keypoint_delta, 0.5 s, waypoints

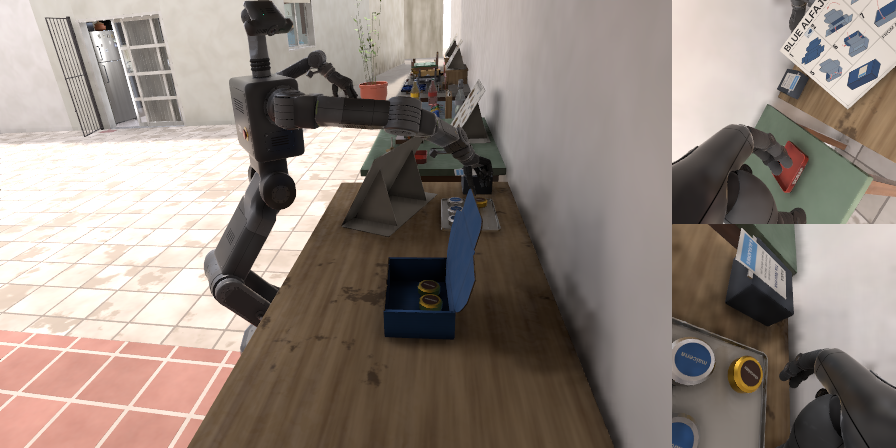R 463 568 1444, 24 95 -22, 66 0 75, 76, tips 15 1 125, 24 93 125, 7 93 125, -10 40 66, -21 39 60. L 16 323 1952, 14 97 22, -85 0 53, 44, tips 15 -17 124, 23 -76 125, 6 -76 125, -10 -40 67, -21 -39 59. Base. Camera 664, -3 42 91, 100 8 0

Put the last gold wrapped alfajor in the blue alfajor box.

R519527555507499502501497495i500500500m500500500r500500500l500500500 L500500500495500503503500498t500500500i500500500m500500500r500500500l499500499 B500500500
